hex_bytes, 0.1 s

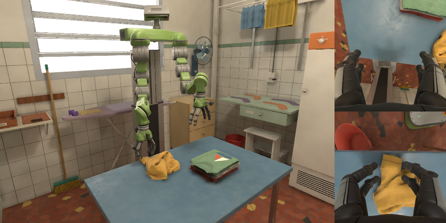R -144 546 1098, 0 100 0, 78 0 63, 55, tips 18 -35 147, 18 36 147, -18 35 147, -18 -35 147. L 199 400 1248, 0 100 0, -72 0 -69, 126, tips 18 74 147, 18 -74 147, -18 -74 147, -18 74 147. Base. Camera 599, -1 26 97, 100 2 0

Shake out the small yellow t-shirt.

81480B8047FD8087E08FF800800800800800800800800800800800800800800800800800800000800800800800800800800800800800800800800800800
